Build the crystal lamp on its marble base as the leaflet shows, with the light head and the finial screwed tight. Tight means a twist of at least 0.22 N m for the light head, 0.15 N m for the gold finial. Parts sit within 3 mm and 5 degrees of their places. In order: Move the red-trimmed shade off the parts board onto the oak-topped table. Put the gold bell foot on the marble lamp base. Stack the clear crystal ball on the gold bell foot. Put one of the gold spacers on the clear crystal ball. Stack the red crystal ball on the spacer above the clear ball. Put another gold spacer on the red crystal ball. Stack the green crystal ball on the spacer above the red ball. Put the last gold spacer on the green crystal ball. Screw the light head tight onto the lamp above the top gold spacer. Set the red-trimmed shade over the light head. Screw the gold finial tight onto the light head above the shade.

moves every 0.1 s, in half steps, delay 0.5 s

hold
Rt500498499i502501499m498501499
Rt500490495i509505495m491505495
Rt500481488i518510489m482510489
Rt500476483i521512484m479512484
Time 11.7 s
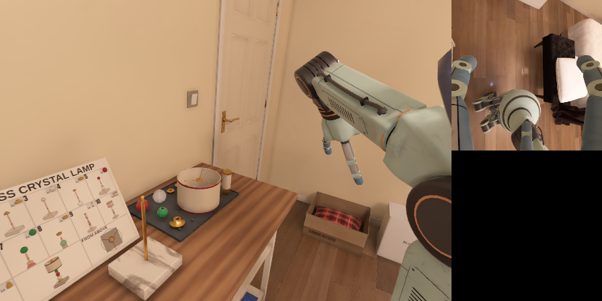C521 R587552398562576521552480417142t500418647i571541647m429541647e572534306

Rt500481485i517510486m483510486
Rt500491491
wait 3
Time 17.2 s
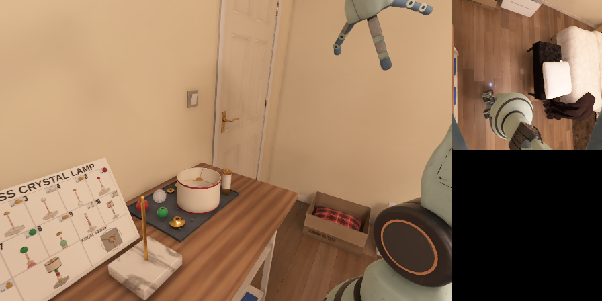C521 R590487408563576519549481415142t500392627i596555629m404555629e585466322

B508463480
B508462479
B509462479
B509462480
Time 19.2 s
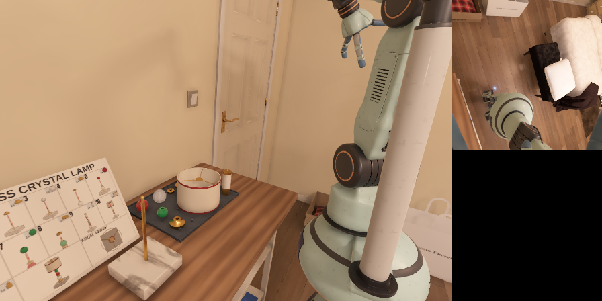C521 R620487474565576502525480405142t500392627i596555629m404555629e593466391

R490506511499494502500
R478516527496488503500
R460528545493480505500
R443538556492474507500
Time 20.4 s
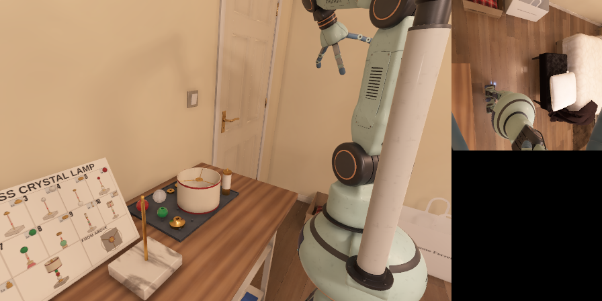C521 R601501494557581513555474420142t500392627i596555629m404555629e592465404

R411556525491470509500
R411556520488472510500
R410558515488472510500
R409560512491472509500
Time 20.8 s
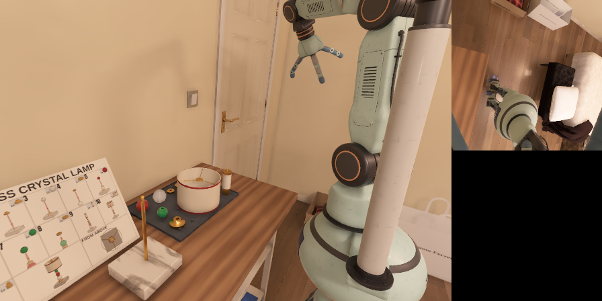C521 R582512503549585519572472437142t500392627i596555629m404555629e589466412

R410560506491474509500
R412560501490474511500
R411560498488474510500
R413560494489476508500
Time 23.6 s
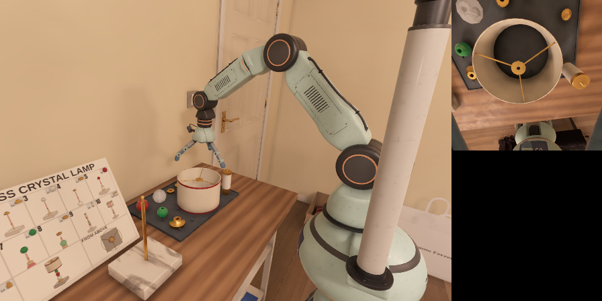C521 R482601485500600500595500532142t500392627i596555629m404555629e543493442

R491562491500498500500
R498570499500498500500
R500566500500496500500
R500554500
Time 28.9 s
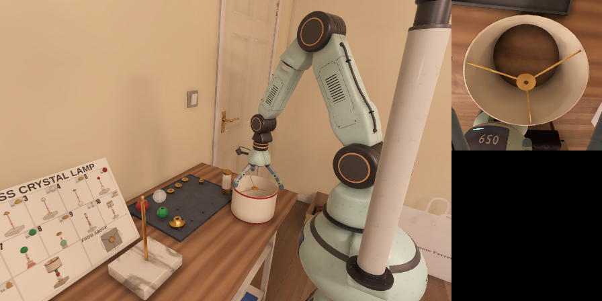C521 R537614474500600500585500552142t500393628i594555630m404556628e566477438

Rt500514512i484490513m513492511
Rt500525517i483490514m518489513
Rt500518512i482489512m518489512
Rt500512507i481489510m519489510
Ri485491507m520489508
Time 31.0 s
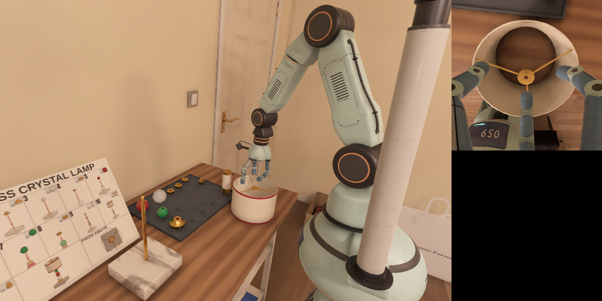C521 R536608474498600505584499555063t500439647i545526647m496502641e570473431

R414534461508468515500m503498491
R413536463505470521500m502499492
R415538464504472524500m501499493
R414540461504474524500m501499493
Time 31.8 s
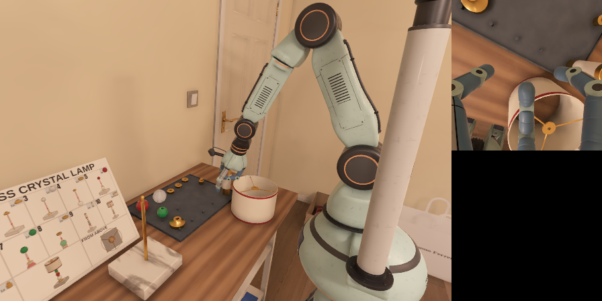C521 R500615459473595517551499586071t500442647i544525647m518489613e554479428

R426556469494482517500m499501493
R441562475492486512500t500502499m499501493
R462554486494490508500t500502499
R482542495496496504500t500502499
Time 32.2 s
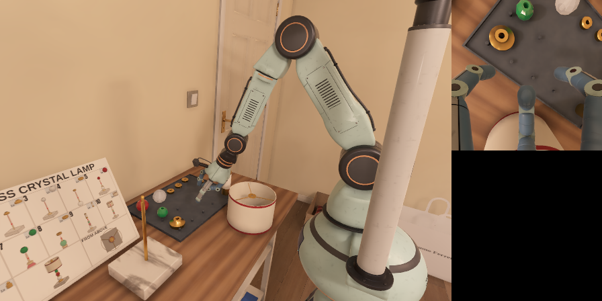C521 R483623451457590513536504593069t500445646i544525647m519489605e541488429

R496528500496498503500t500502499
R499520502t500502499
R499510502497500501500t500503499
R500504500t500503499
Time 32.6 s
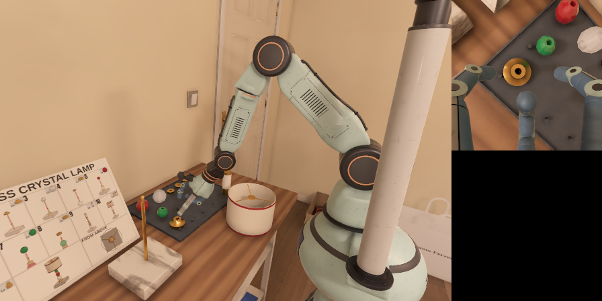C521 R468636444447585503523511597067t500446644i544525647m518490596e529500432

R500500500500500500500t500503499
Rt500503498
R500502500t500500499
R502512496t500501499
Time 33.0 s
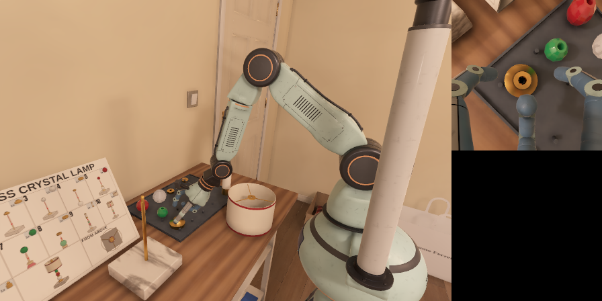C521 R467640444446584501522513597066t500449643i544525647m518490595e527504434

R503526495t500501499
R503534495t500502499
R500538496t500502499
R499530497
R501522498
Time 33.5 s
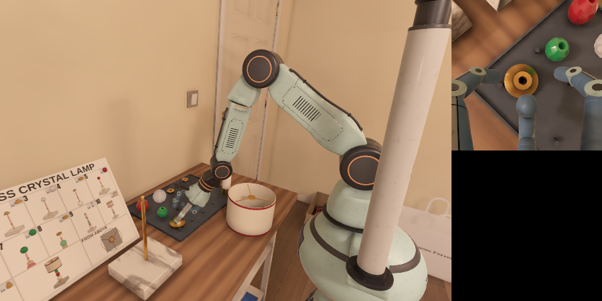C521 R467641443446584500522514597063t500452641i544525647m518490595e526505434

Rt500501499
Rt500500498
R502504501t500499498
R502504501
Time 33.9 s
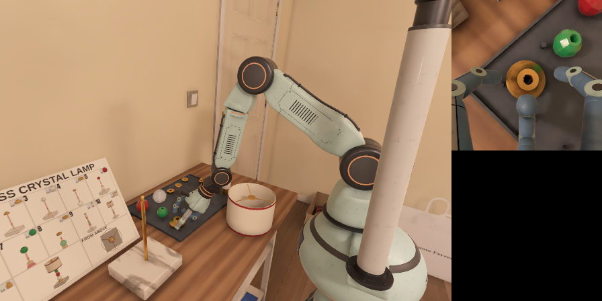C521 R467648442446584500522514597062t500455640i544525647m518490595e523511435

Rt500498500i492495500
Rt500512498i489494500
Rt500515498i490494500
Ri490495500
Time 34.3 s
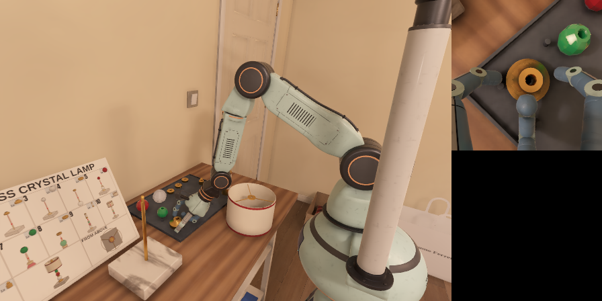C521 R467650442446584500522514596062t500454638i544525647m518490595e522512435

Ri490494499
hold
Rt500509498i493493499
hold
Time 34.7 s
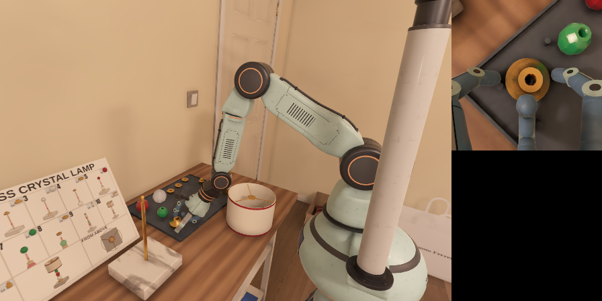C521 R467650442446584500522514596054t500457637i536521647m518490595e522512435

hold
Ri495494499
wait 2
R504486502i495494499
R504466502503498499500
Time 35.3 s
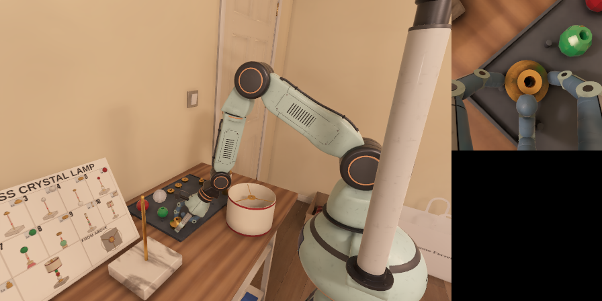C521 R467650442446584500522514596051t500459638i533521648m518490595e522512435

R501442498509498500500i496493499
R500430496513496500500t500504499
R501436489514494498500
R499450488513494497500
R497472492507496499500i495492498
R499492497
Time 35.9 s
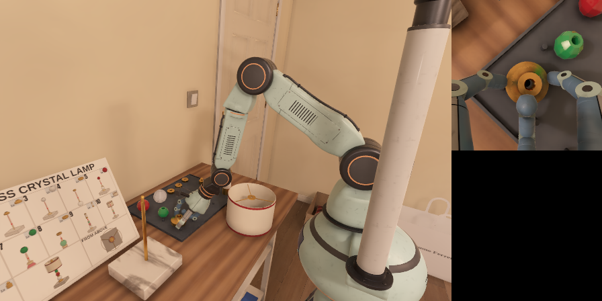C521 R467641442446584503521510597048t500464637i533521648m518490595e525506433

hold
hold
R501480494507498499500
R501460485512494499500
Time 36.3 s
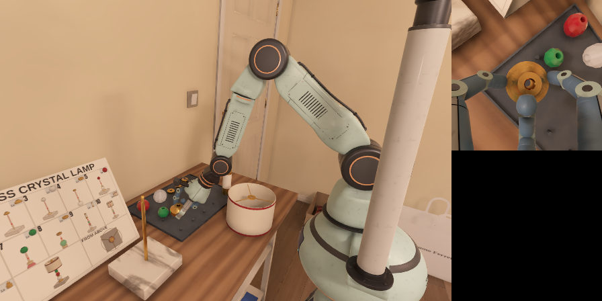C521 R467632440447584507518503598048t500463637i534520648m518490595e530497427

R502444474513492496500
R501432467514490494500
R501420458507486490500
R504416453498484486500
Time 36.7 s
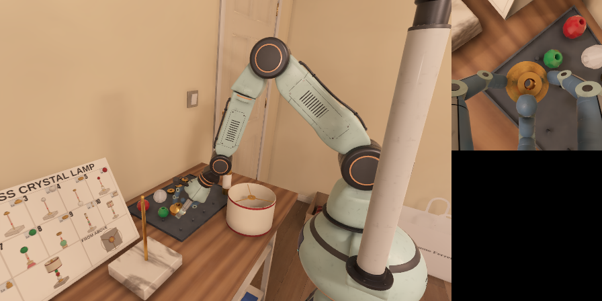C521 R467630440447584509517501598048t500463637i534520648m518490595e531496426

R504414453495482484500
R505414455495482484500
R504422457492484489500
R500426455488484496500
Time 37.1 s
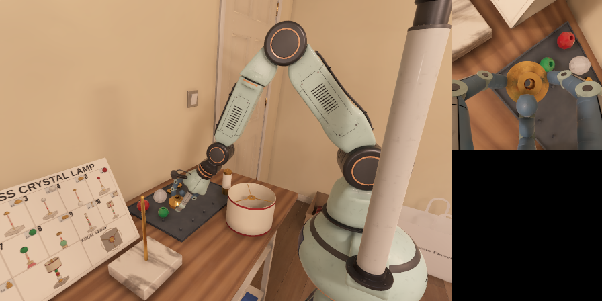C521 R468614432451586511508492599048t500463637i534520648m518490595e540486418

R496432455485482504500
R491438455483482507500
R480452450482480509500
R472466448482480509500
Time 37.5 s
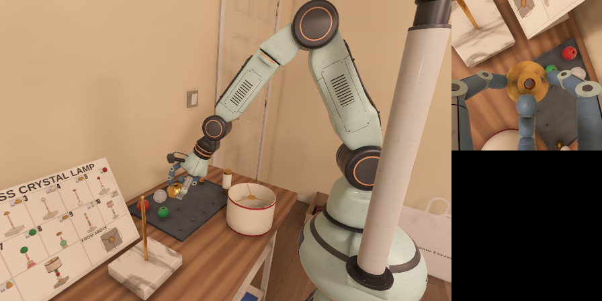C521 R469596421458591500494497600048t500463637i534520648m518490595e553476413

R473486460487486507500
R479498476491490504500
R483502485495494502500
R489504490497496501500
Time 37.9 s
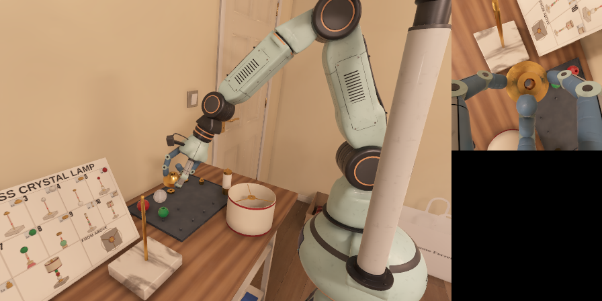C521 R467585411454588485482507598048t500463637i534520648m518490595e561473412

R495504493497498501500
hold
hold
hold
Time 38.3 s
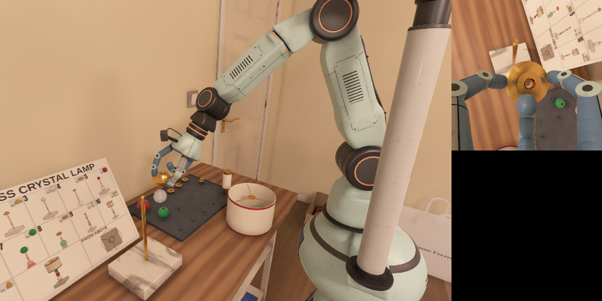C521 R462583404453585476473513596048t500463637i534520648m518490595e558474412

hold
R489498486
R477498470
R469498460
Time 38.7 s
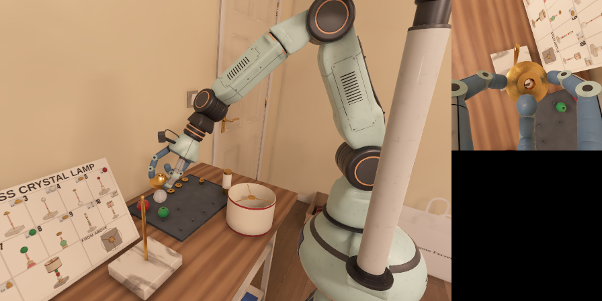C521 R461584404453585474472514595048t500463637i534520648m518490595e557474412

R470500458
R471504459
R475510465
R485516481
R496516496
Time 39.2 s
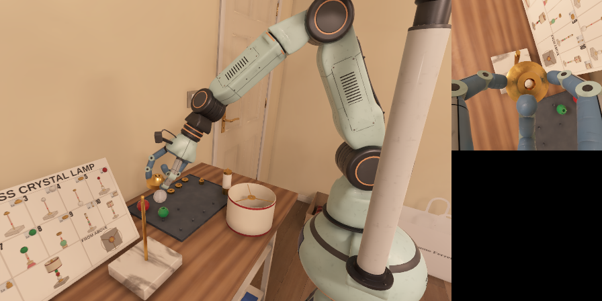C521 R457583398453585474472514595048t500463637i534520648m518490595e554475410

R502516501
R502514501
R500508500
hold
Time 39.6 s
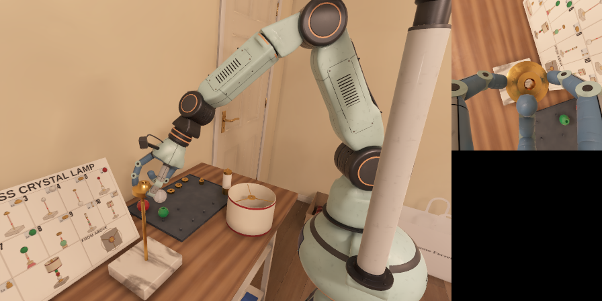C521 R452585391453585474472514595048t500463637i534520648m518490595e550478408

hold
R500520500
R500538500
R500538500496500503500
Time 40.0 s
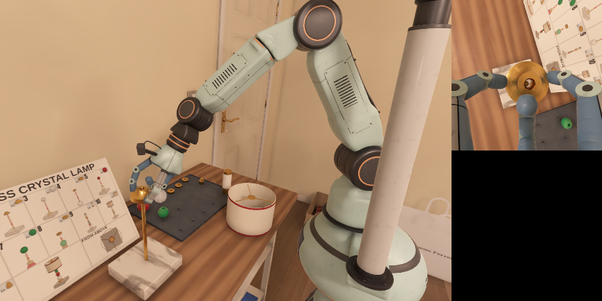C521 R452589391453585474472514595048t500463637i534520648m518490595e548479408

R500528500495500506500
R500526500492500507500
R500526500492500507500
R502526501491500509500
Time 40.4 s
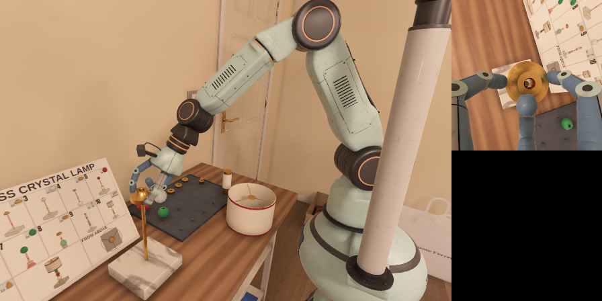C521 R452593391453585474472514595048t500463637i534520648m518490595e546480408

R500528500488500510500
R499534502487500512500
R499542502487500512500
R499558502493500510500
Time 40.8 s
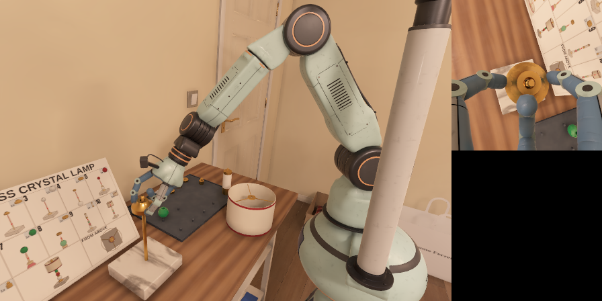C521 R452598391450581470472517594048t500463637i533520648m518490595e542483409

R499574502
R497580501
R499582502
R500582500
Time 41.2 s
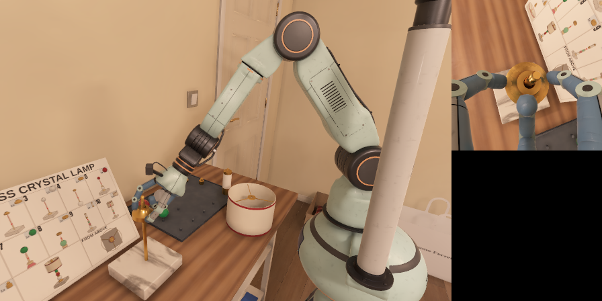C521 R452605391444575464470523593048t500463637i533520648m518490595e536488412

R500580500
R499566502
R499550502
R500536500
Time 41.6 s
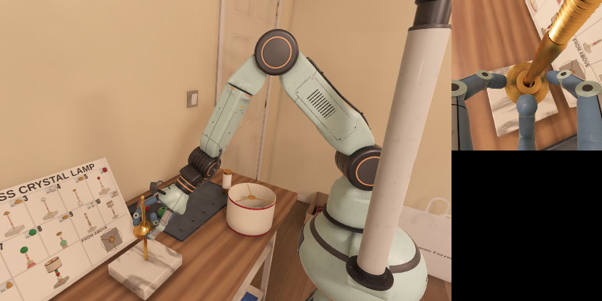C521 R452623391442572462469524592048t500462637i534519648m518490595e525499413

R500524500
R500512500
hold
hold
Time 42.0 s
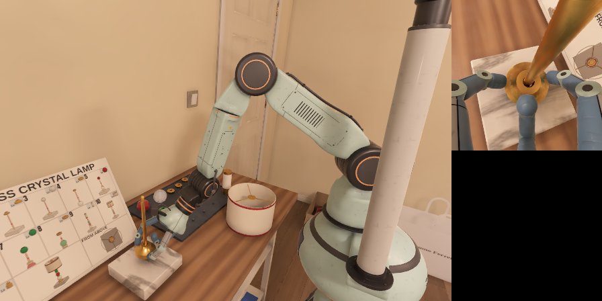C521 R452638391442572462469524592049t500462637i534519648m518490595e517510414

Rt500487503i511506500
Rt500482503i512507500m499500501
Rt500481502i513507500m499499502
R498502499t500496501i505503500m498499502
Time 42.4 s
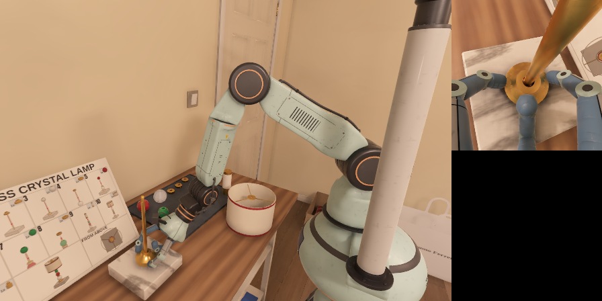C521 R452641391442572463470523592049t500462637i534519648m518490595e516513414

Rt500506501i499500500
Rt500509501i496498500m498500502
Rt500507500m499501502
Rt500504499m499502501
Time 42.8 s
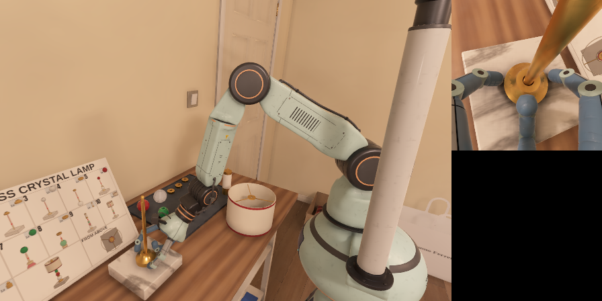C521 R452641391442572463470523592067t500446640i544525648m518490595e516513414

hold
Rt500501499m500502500
Rt500501499
hold
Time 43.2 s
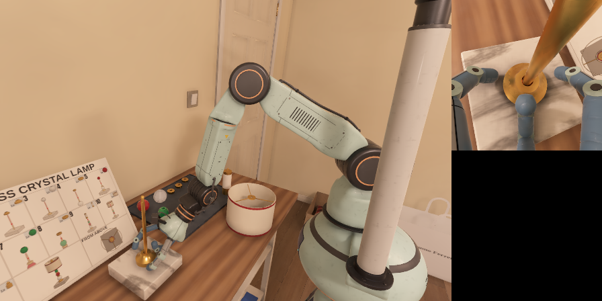C521 R452641391442572463470523592062t500453641i543524648m517489596e516513414

R501502503m500501501
R514496516m500500501
R529488530m500499502
R543474544m500498501
R548464556498502499500t500499501m500499500
